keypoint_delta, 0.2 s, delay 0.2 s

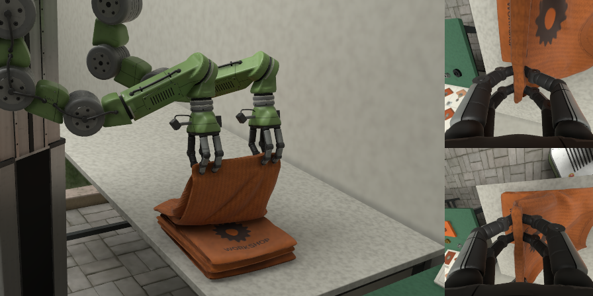R -2 522 1283, 14 96 -23, -50 26 83, 3, tips 18 -11 145, 18 9 144, -18 9 144, -18 -11 145. L 165 521 1384, 14 96 -23, -49 26 83, 4, tips 19 10 145, 18 -10 146, -18 -10 145, -18 9 145. Base. Camera 775, 3 34 94, 100 -8 0

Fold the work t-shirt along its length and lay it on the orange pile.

R490500517498502505502500497t500521488i500470481m500471482r500532481 L489500518503499497499502505t500478488i500533480m500533480r500468480 B515493495
